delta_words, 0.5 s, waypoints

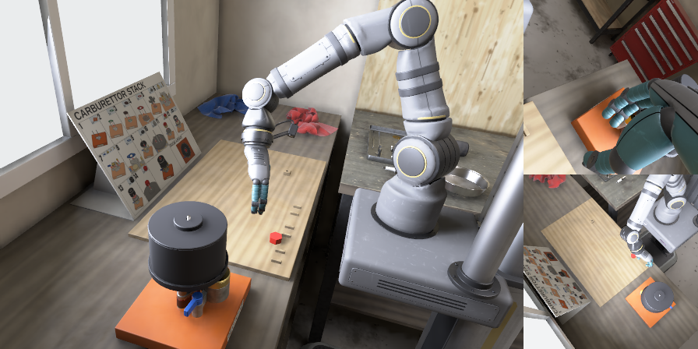R 32 439 659, -1 100 4, 1 4 -100, 40, tips 13 14 104, 20 66 105, 5 66 105. Base. Camera 1430, 4 49 87, 100 -9 0

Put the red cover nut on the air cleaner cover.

R right 57 down 111 away 70 tipnear 2 ccw 30 tipright 1 open 1t500500500i500500500m500501500 B500500500
